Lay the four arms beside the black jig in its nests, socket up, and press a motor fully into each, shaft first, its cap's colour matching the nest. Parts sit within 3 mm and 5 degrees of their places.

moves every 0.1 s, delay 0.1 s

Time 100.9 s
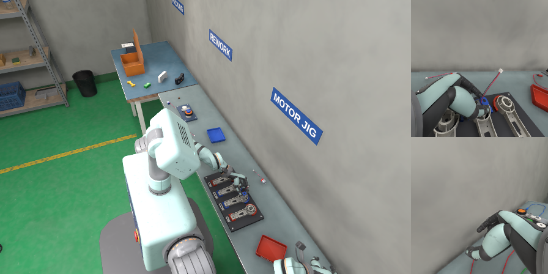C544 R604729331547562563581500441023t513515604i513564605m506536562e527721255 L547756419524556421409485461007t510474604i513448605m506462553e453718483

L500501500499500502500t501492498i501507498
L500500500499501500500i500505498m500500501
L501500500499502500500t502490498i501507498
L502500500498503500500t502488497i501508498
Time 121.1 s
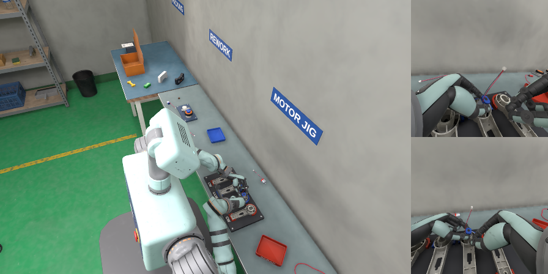C544 R537751410508571570599499489000t513533605i514544606m506536562e521748313 L546757419524554419405497469006t513474604i513448605m506463553e446727476

R500509499t501506498i501494498m500500499
R500504499t501511496i502489496m500500497
R500501499
Rt500504499i500495499m500500497
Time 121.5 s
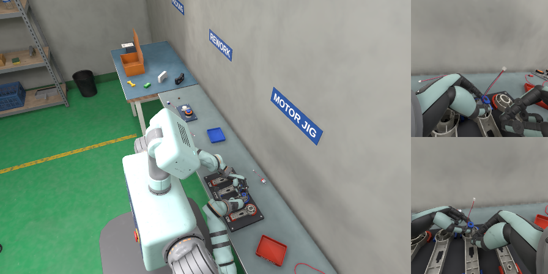C544 R537755410507571570600500490000t513535604i515543605m506536561e522748312 L546757419524554419405497469006t513474604i513448605m506463553e446727476

Rt500503499i500496499m500500497
hold
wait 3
R500499499
hold
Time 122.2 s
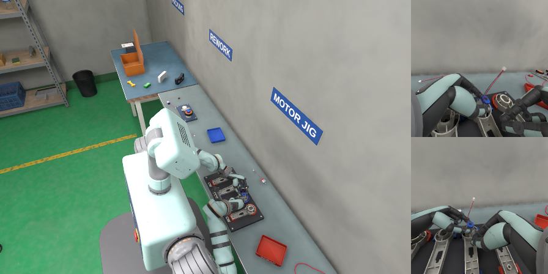C544 R537755410507571570600500490000t512534605i514543605m506536557e522748312 L546757419524554419405497469006t513474604i513448605m506463553e446727476

Ri501497499
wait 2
R499506499 L499500500504501501500t499485495
R499512499 L499498499508501502500
R499513499 L499497498512500504500
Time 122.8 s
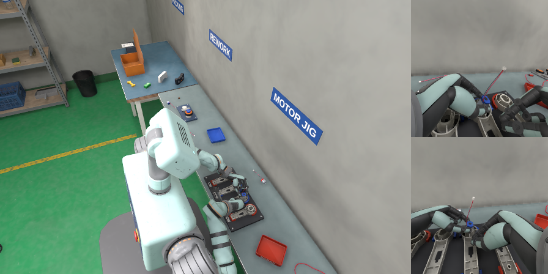C544 R537756410507571570600500490000t512534604i515543605m506536557e522748311 L546757418524555420405497470006t513474604i513448605m506463553e446727476

R499511498499500500500 L500497498515500505500
R499508499 L500497498513501504500
R499506499t500503498 L499497499509501503500
R499506500t501508497i501492497 L499498500505500501500
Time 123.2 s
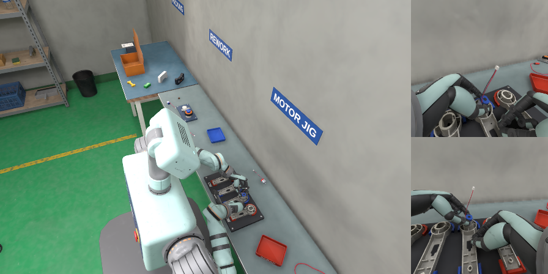C544 R537761409507571570600499490000t512534604i515542605m506536557e522748310 L546757418519571432405497470006t512474604i513447605m506463553e450728475

Rt501514494i501487494m500501499 L499498502
Ri501487494m500500498
Rt501514495m500500497 L499498503
L498497504
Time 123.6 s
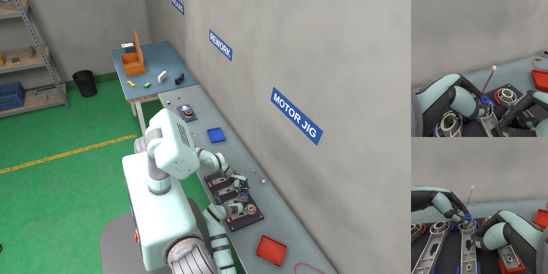C544 R537761409507571570600499490000t514535604i517541605m506537556e522748309 L546757418519574435405497470006t511474604i513447605m506463553e450728475

R500504500 L498496504
Rt501513495i500487494m500501499
Rm500501499 L498497503
L499496502
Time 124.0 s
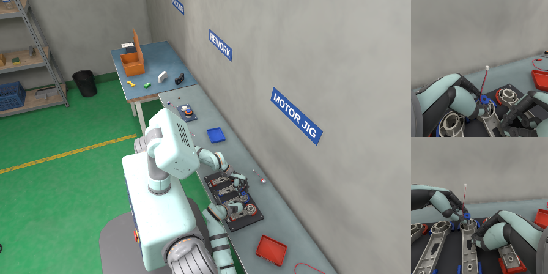C544 R537761409507571570600500490000t513536604i516542605m506537554e522748309 L546756419519574435405497470006t511473604i513447605m506463553e450727476

L499495501
L500496500t501488497i502512496
Rm500500499 L500496500t502490497i502511497
Lt502488497i502512496
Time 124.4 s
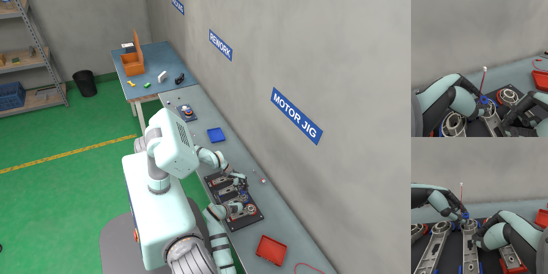C544 R537761410507571570600499490000t512536604i515542605m506538553e522748310 L545756420519574435405497470006t511473604i513447605m506463553e450727476

Lt501492498i501508498
Lt501493498i501507498
Lm500500501
hold
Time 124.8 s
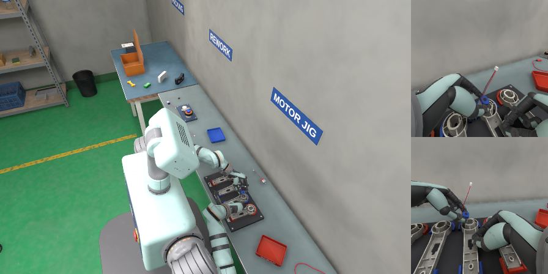C544 R537761410507571570600499490000t512535604i515541605m506538552e522748310 L545755420519574435405497470007t511474604i513447605m506463553e450726476

hold
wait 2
L501499498
hold
hold
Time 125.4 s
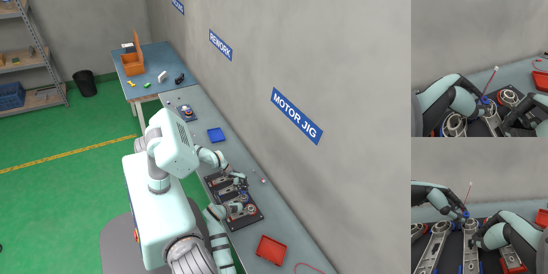C544 R537761410507571570600499490000t512535604i515541605m506538552e522748310 L546755420519574435405497470007t511474604i513447605m506463554e450727476

L500498498t502493498m500500501
hold
hold
L500499499497500501500
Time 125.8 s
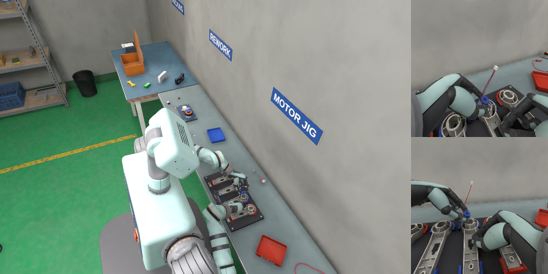C544 R537761410507571570600499490000t512535604i515541605m506538552e522748310 L546755420519574435405497470007t512474604i513447605m506463555e450727476

L501500499494500502500
L501500499490500503500
L501500499486500504500
L501500499484500504500
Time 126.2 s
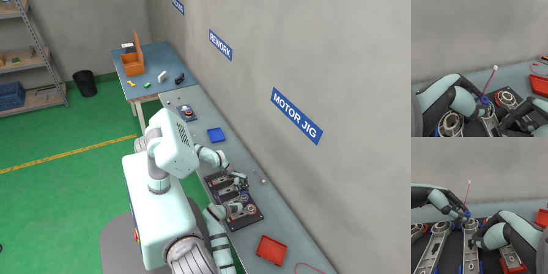C544 R537761410507571570600499490000t512535604i515541605m506538552e522748310 L546755419516566427405490471007t512474604i513447605m506463555e450726477

L501501499483500504500
L502501500482500504500
L502501500483500504500
L502500499484499504500
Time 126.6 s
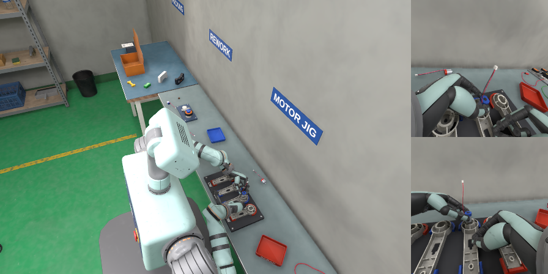C544 R537761410507571570600499490000t512535604i515541605m506538552e522748310 L546755419513545412406477475007t512474604i513447605m506463555e451723480

L501500498486499504500
L501501498489500503500
L500501499493500501500
L500503499
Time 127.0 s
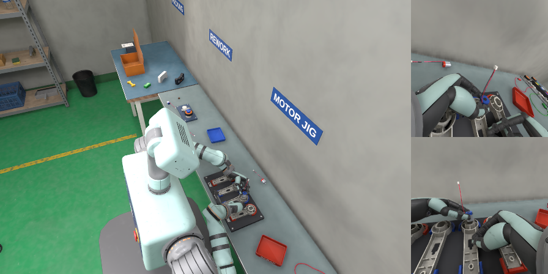C544 R537761410507571570600499490000t512535604i515541605m506538552e522748310 L547756419512528405407468480007t512474604i513447605m506463555e451724478

L500504499499500500500
L500502500500499501500
L501500501501498501500
L501499501501498501500
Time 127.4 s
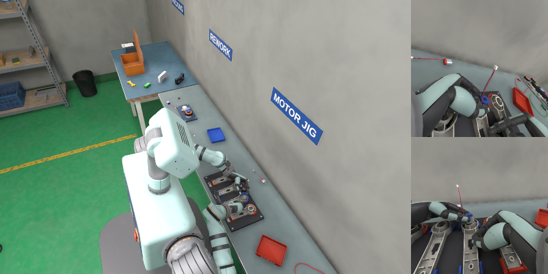C544 R537761410507571570600499490000t512535604i515541605m506538552e522748310 L547757419512527404408468479007t512474604i513447605m506463555e451726477

L501498501503498501500t502493498
L500497499510498498500
L499497496516498495500
L498497495518498492500
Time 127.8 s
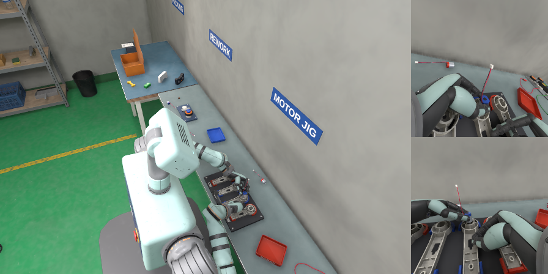C544 R537761410507571570600499490000t512535604i515541605m506538552e522748310 L547757419516536408408472473007t513474604i513447605m506463555e451723479

L498497495517499490500
L498498496511505491500
L499500498506509492500
L500501499501502495500
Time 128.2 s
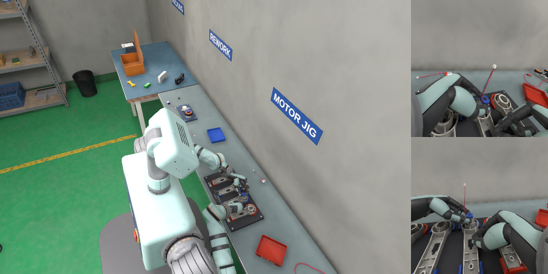C544 R537761410507571570600499490000t512535604i515541605m506538552e522748310 L546757418519551416404490472007t513474604i513447605m506463555e450724479

L499502499497494499500
Lt500492498
L500501498499501500500t499491498i501509497m500500499
Lt499490498i501511497
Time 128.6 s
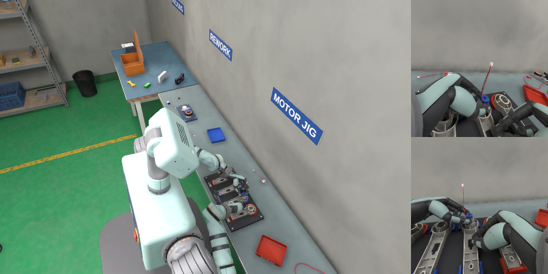C544 R537761410507571570600499490000t512535604i515541605m506538552e522748310 L546758418523549416405492470007t514474604i513446605m506463555e448725478

L500501499t499489497i502512496
Lt499488497i502513496m500499499
L500501498t499487496i503515495
Li502515495
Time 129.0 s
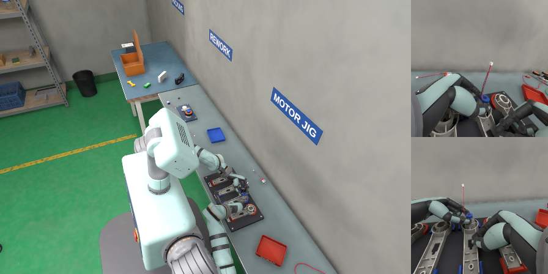C544 R537761410507571570600499490000t512535604i515541605m506538552e522748310 L546758418522549415405492471006t514473604i513446605m506462553e449723479

hold
hold
Lt500491498i502511497
Lt499495498i501507498
